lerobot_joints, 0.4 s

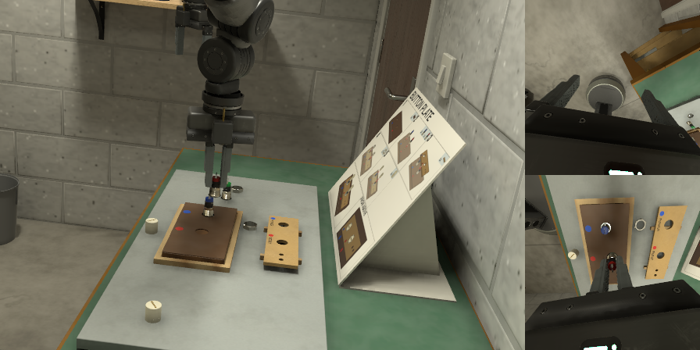R joints 80 83 -117 111 -55 -14 56, 306 -538 123, 0 0 -100, 85 -53 0, 14. L joints 63 -14 5 30 -74 -101 83, 651 54 220, 0 0 -100, 0 -100 0, 110. Torso joints 944. Base. Camera -313 -1330 498, 64 69 -34, 76 -64 11
{"right_j1.pos": 80.1, "right_j2.pos": 83.1, "right_j3.pos": -116.9, "right_j4.pos": 110.9, "right_j5.pos": -55.4, "right_j6.pos": -13.6, "right_j7.pos": 56.2, "right_grip.pos": 13, "left_j1.pos": 63.3, "left_j2.pos": -13.7, "left_j3.pos": 5.3, "left_j4.pos": 29.6, "left_j5.pos": -73.6, "left_j6.pos": -101.3, "left_j7.pos": 83.3, "left_grip.pos": 100, "t1.pos": 943.7, "forward.pos": 0.0, "left.pos": 0.0, "turn_left.pos": 0.0}

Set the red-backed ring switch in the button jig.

{"right_j1.pos": 73.4, "right_j2.pos": 83.9, "right_j3.pos": -119.8, "right_j4.pos": 108.7, "right_j5.pos": -45.6, "right_j6.pos": -15.2, "right_j7.pos": 51.9, "right_grip.pos": 8, "left_j1.pos": 63.3, "left_j2.pos": -13.7, "left_j3.pos": 5.2, "left_j4.pos": 29.7, "left_j5.pos": -73.6, "left_j6.pos": -101.3, "left_j7.pos": 83.2, "left_grip.pos": 100, "t1.pos": 943.7, "forward.pos": 0.0, "left.pos": 0.0, "turn_left.pos": 0.0}
